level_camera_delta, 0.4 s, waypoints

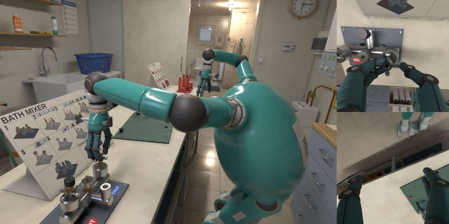R 245 300 1287, 0 100 1, -57 1 -82, 126, tips 0 -75 146, 12 74 147, -12 74 147. L -207 366 608, 0 100 -4, 24 3 97, 28, tips 0 23 145, 12 -24 146, -12 -22 146. Base. Camera 501, 1 33 95, 100 -5 0

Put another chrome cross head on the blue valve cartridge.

R500500500 L501523500500500500486t500487495i500509497m500510497 B500500500
